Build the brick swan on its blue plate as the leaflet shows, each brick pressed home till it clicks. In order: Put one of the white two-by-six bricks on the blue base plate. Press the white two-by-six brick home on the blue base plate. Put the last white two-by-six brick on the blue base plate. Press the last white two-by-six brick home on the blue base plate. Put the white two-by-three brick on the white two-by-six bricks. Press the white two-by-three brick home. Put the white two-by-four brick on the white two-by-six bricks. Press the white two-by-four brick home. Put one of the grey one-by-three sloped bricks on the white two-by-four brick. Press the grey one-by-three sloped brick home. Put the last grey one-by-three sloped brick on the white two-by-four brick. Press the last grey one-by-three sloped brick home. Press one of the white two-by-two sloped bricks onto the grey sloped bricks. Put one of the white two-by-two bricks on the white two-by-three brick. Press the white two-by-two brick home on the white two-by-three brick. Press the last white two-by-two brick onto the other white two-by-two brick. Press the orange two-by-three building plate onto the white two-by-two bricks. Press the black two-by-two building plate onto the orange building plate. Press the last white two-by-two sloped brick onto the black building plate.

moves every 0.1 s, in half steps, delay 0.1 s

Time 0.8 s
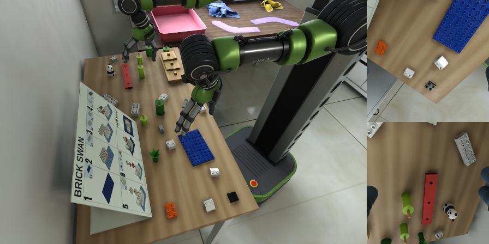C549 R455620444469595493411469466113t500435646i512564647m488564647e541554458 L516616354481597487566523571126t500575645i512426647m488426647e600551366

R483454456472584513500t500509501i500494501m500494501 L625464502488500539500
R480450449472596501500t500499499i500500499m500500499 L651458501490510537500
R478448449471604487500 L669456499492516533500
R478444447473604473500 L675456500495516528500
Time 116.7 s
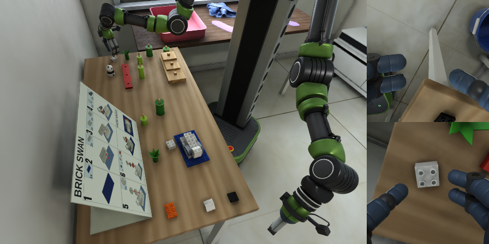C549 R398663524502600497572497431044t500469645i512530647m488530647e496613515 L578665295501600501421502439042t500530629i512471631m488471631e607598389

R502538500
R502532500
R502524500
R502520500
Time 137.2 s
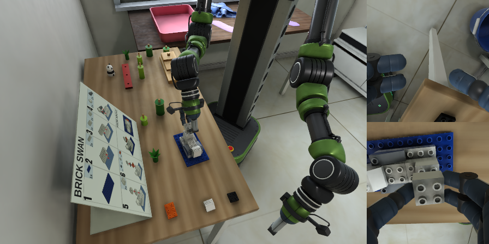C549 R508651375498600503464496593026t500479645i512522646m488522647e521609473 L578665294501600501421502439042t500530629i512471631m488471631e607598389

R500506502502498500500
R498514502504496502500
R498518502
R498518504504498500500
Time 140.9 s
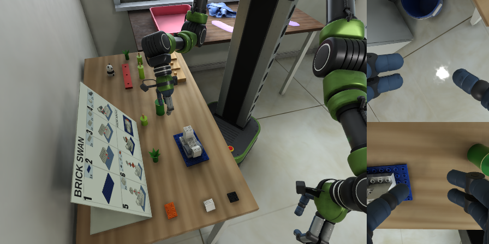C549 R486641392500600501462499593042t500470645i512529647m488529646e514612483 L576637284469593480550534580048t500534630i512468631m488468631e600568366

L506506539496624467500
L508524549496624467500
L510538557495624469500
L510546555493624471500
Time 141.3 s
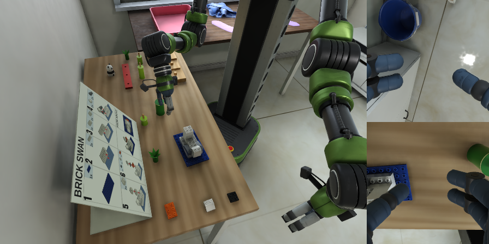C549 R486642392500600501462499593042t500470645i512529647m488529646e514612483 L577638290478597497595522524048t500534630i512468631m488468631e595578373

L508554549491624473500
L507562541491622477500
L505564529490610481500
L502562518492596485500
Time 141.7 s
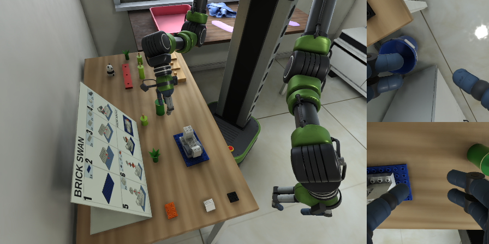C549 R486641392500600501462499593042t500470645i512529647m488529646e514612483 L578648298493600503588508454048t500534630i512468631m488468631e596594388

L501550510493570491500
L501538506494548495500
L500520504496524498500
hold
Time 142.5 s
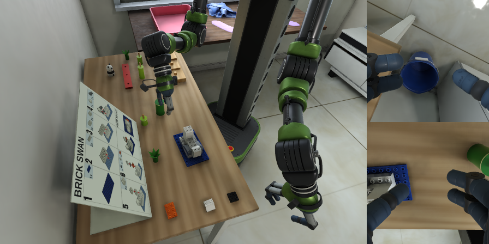C549 R486642392500600501462499593042t500470645i512529647m488529646e514612483 L579657299500600500561500421048t500534630i512468631m488468631e598600395

B503498495
B510494483
B519487465
B528480449
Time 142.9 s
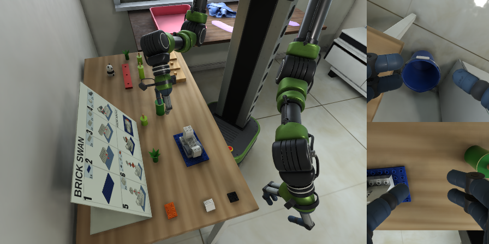C549 R481641394499600501465499594042t500470645i512529647m488529646e509612485 L570657299499600500558500419048t500534630i512468631m488468631e588600393

B534476439
B536474436
B534476439
B528480449
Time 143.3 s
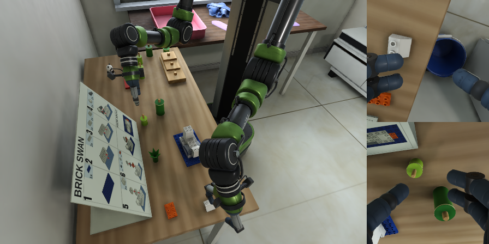C549 R445642410500600501482499598042t500470645i512529647m488529646e491612494 L517658300500600500543500410048t500534630i512468631m488468631e552600389

B519487464
B509494482
hold
hold
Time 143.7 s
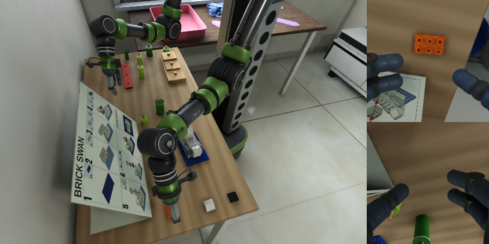C549 R430642421500600500491500600042t500470645i512529647m488529646e485612499 L491657305500600500535499406048t500534630i512468631m488468631e539600390

hold
hold
hold
hold
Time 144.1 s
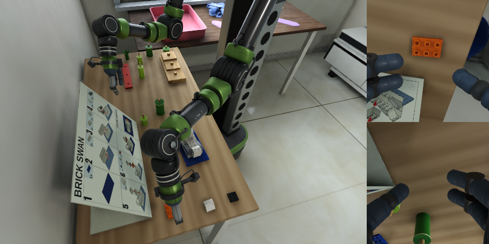C549 R432641420500600501491499600042t500470645i512529647m488529646e485612498 L493657304500600500535500406048t500534630i512468631m488468631e539600390

hold
hold
hold
hold
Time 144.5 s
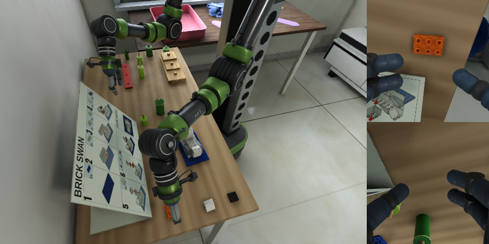C549 R431641420500600501491499600042t500470645i512529647m488529646e485612498 L493657304500600500535500406048t500534630i512468631m488468631e539600390

hold
hold
L500522504
L502546504
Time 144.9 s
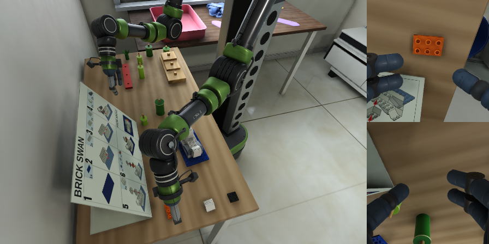C549 R431642420500600501491499600042t500470645i512529647m488529646e485612498 L493657304500600500535500406048t500534630i512468631m488468631e539600390

L501566506
L502570504
L500566502
L500558502
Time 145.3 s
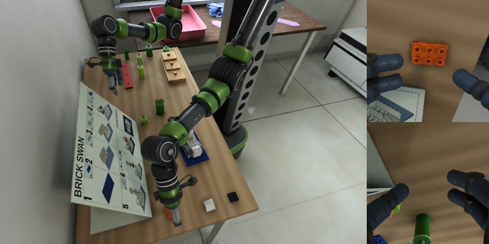C549 R431641420500600501491499600042t500470645i512529647m488529646e485612498 L493668305500600500535500406048t500534630i512468631m488468631e538599389

L500542502
L502528502
L502512502
hold
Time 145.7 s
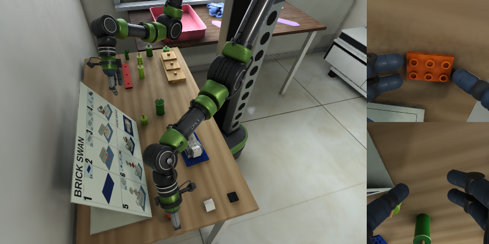C549 R431641420500600501491499600042t500470645i512529647m488529646e485612498 L493676304500600500535500406048t500534630i512468631m488468631e537598388

hold
Lt500496499i500503499m500504499
Lt500495499i500504499m500505499
hold
Lt500498500i500502500m500502500
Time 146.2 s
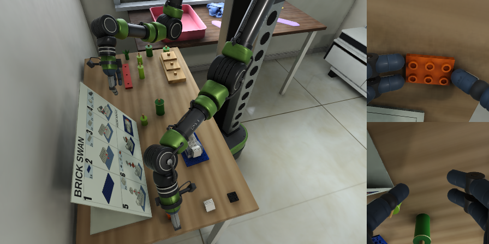C549 R431642420500600501491499600042t500470645i512529647m488529646e485612498 L493676304500600500535500406042t500530629i512471631m488471630e538598388

Lt500497499i500502499m500501500
Lt500497499i500503499m500502500
Lt500496499
Li500503499m500503499
Lt500497499
L502496502t500497499i500504499m500503499
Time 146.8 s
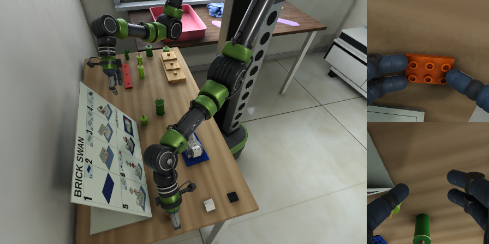C549 R431641420500600501491499600042t500470645i512529647m488529646e485612498 L493676304500600500535500406036t500526628i512473630m488473630e538598388

Lt500496499m500504499
L502494502i500505499
L500490502t500495498m500505499
L500480502t500494498i500505499
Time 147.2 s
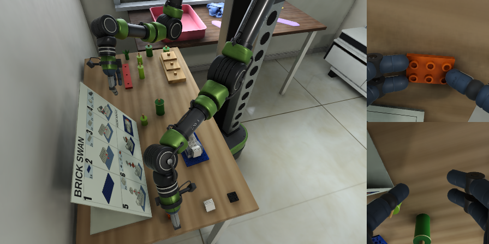C549 R431642420500600501491499600042t500470645i512529647m488529646e485612498 L493675304500600500535500406036t500526629i512474630m488474630e538598388

L502468504t500493497i500506498
L504446515
L507426531
L513416566
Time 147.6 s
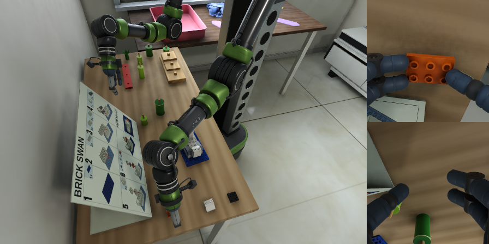C549 R431642420500600501491499600042t500470645i512529647m488529646e485612498 L493668306500600500535500406036t500526629i512474630m488474630e540601391

L521416603
L528426630
L530434644500498500500
L529444650
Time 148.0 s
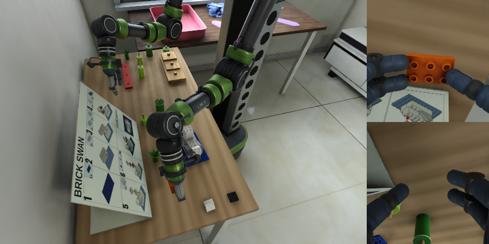C549 R431641420500600501491499600042t500470645i512529647m488529646e485612498 L497655325499600499535499406036t500526629i512474630m488474630e548611406

L531450652
L531456654
L533460655502498498500
L533466657
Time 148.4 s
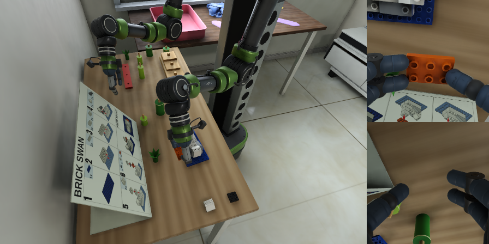C549 R431642420500600501491499600042t500470645i512529647m488529646e485612498 L502647350499600499536499407036t500526629i512474630m488474630e558617422

L531476652
L527498634
L524520607
L516534568
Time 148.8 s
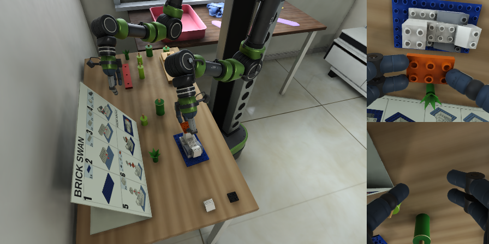C549 R431641420500600501491499600042t500470645i512529647m488529646e485612498 L506645373500600499536499407036t500526629i512474630m488474630e570619432

L508534535
L503524512
hold
hold
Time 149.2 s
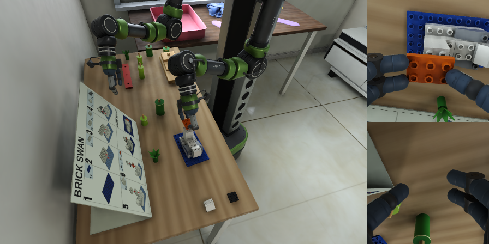C549 R431642420500600501491499600042t500470645i512529647m488529646e485612498 L507650377500600500536500407036t500526629i512474630m488474630e573619435

L502500502
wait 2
L500504502498498500500
L500508502
L500512502
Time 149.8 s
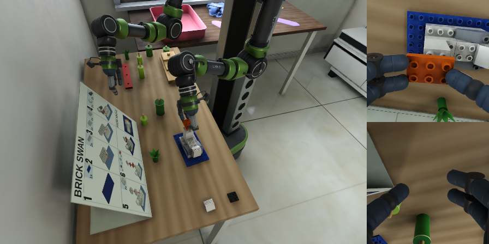C549 R431642420500600501491499600042t500470645i512529647m488529646e485612498 L507651377500600499537499407036t500526629i512474630m488474630e573619435

L502514502498500500500
L502514502
L502512502
L502510502
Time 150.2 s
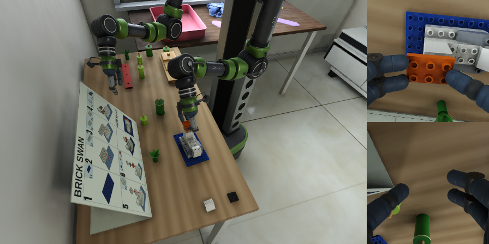C549 R431641420500600501491499600042t500470645i512529647m488529646e485612498 L507653378500600498537498407036t500526629i512474630m488474630e574619435

L502510502
L502512502
L504518502
L504522504502500498500
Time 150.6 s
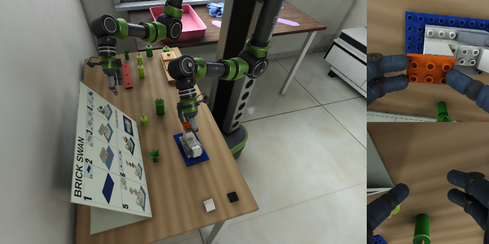C549 R431641420500600501491499600042t500470645i512529647m488529646e485612498 L507654378500600498537498407036t500526628i512474630m488473630e574619435

L506524505
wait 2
L504516502
L502508502502500500500
L502502502500500500500
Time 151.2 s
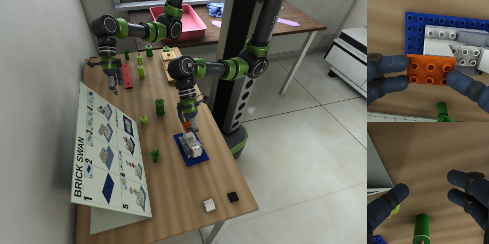C549 R431642420500600501491499600042t500470645i512529647m488529646e485612498 L507654378500600498537498407036t500527627i512474629m488474629e574619435

L500496502
L500492502
L500488502
hold
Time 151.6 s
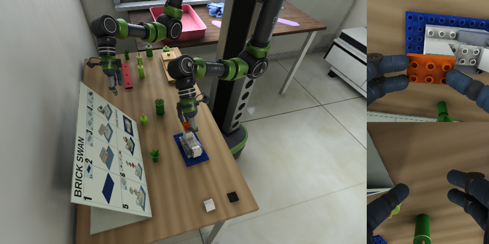C549 R431642420500600501491499600042t500470645i512529647m488529646e485612498 L507654378500600498537498407031t500524627i512475630m488475630e574619435

Lt500503502i500499501m500499501
Lt500504503
Lt500505503
Lt500502501
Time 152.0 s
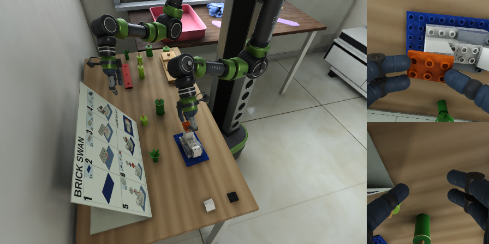C549 R431641420500600501491499600042t500470645i512529647m488529646e485612498 L507653378500600498537498407034t500526630i512475630m488475631e574619435

hold
L502498502498500500500t500505500i500494500m500494500
L502498504490502497500t500507502i500492502m500492502
L500498504481502494500
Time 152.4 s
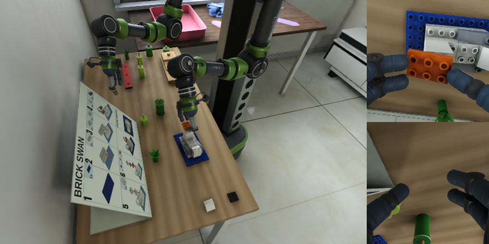C549 R431641420500600501491499600042t500470645i512529647m488529646e485612498 L507653378501600496537496407043t500531630i512471631m488471631e574619435

L499498506475504491500t500504501
L500500504475504491500
L502504504
L502508500
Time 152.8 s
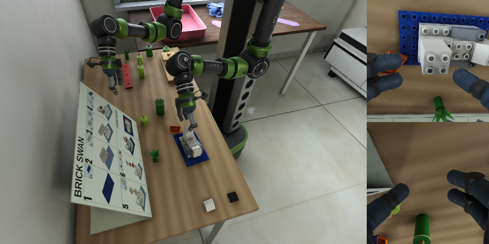C549 R431641420500600501491499600042t500470645i512529647m488529646e485612498 L507653378505598483534482408050t500534631i512467632m488467633e576619436

L502510500
L502508500
hold
hold
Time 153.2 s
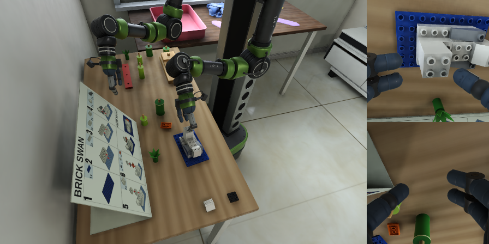C549 R431641420500600501491499600042t500470645i512529647m488529646e485612498 L507654378506598482534481408050t500534631i512467632m488467633e576619436

L500500500
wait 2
R502486502t500498500i500502500m500502500 L502488502
R504474500500498500500t500491500i500509500m500509500 L502474502
R519456494500490500500t500491500 L502452502
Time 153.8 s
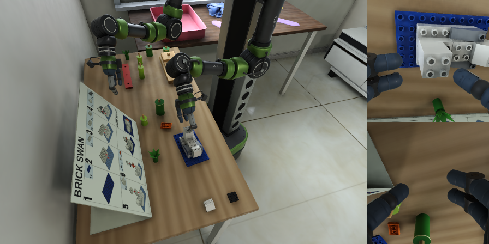C549 R431641420500600501491499600044t500469645i512530647m488530646e485612498 L507654378506598482534481408050t500534631i512467632m488467633e576619436

R540448482500478500500 L502440498
R577466464500454500500 L514450487504500500500
R606496450500432500500 L527466473508500503500
R627528442500410500500 L549478445519500506500
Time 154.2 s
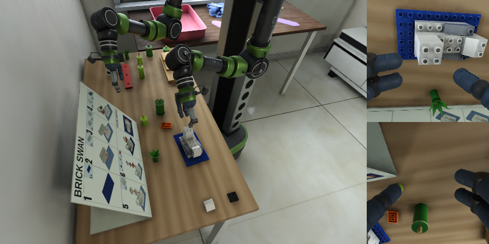C549 R439634417500600501475499597059t500461645i512537647m488538646e486611495 L508645377505598483534482408050t500534631i512467632m488467633e575619435

R634544439500398500500 L565480427527500509500
R636556439500390498500 L563482427527500509500
R632562438498390498500 L549486443517500506500
R627568442498394498500 L530492469510500503500
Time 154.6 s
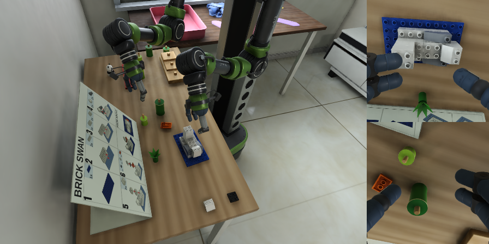C549 R461642406499600501425499566060t500461645i512538646m488538646e490609488 L517642366500600498535498406050t500534631i512467632m488467633e573619434

R621576447498402498500 L514496487
R599580457498420498500
R574580468498440498500
R542566483500464498500
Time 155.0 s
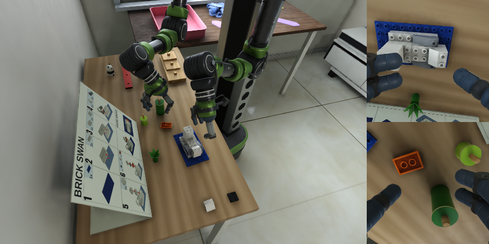C549 R480655397499600500402499518060t500461645i512538646m488538646e493606480 L520642363499600501535501406050t500534631i512467632m488467633e572619434

R519548494
R506526501
R502512502
R502502502498500500500
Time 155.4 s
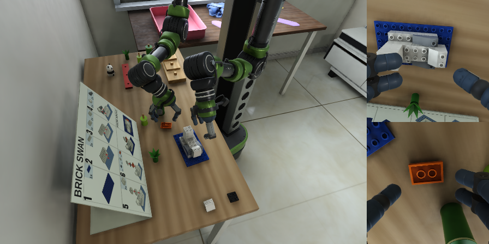C549 R484663395500600501400500506060t500461645i512538646m488538646e494605478 L519642363500600500535500406050t500534631i512467632m488467633e572619434

L502498502
hold
hold
R500508502
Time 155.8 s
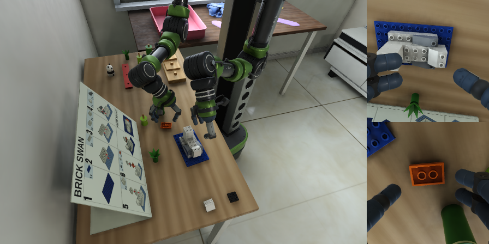C549 R484663395500600500400500506060t500461645i512538646m488538646e494605478 L520642363500600500535500406050t500534631i512467632m488467633e572619434

R502518502498500502500
R502530502
R502538502
R500540504
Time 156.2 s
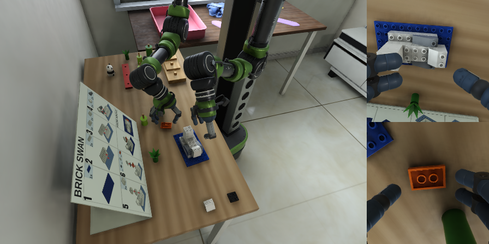C549 R484667395500600499400500506060t500461645i512538646m488538646e494605479 L520642363500600500535500406050t500534631i512467632m488467633e572619434

R500536502500500500500
R500528502
R500518502
hold
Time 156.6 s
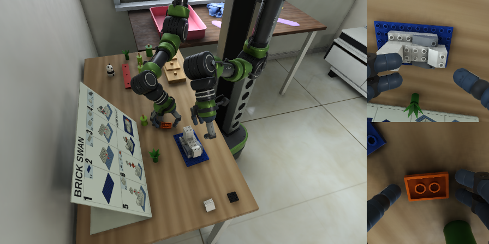C549 R484673395500600499400500506060t500461645i512538646m488538646e494605478 L520642363500600500535500406050t500534631i512467632m488467633e572619434

hold
hold
Rt500508500i500492500m500492500 Lt500499500
Rt500502500i500499500m500499500 Lt500496499i500502499m500502499
Rt500507499i500495500m500495500 Lt500497498i500503498m500503498
